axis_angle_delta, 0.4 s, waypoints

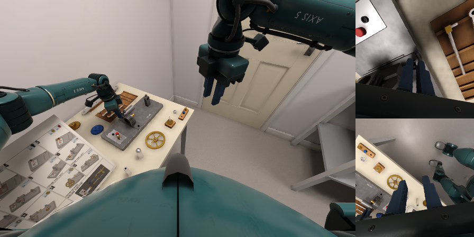R 395 -93 343, -1 1 -100, -88 -47 1, 28. L 582 308 56, 2 -7 -100, 94 35 -1, 8. Base. Head 0 50. Camera 106 0 592, 64 0 -77, 0 -100 0

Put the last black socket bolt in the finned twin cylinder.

right position: 0.0 0.0 0.0; rotation: 0.13 0.99 0.02 0.1
left position: 0.0 0.0 -1.1; gripper: 0.0
base: 0.0 0.0 0.0
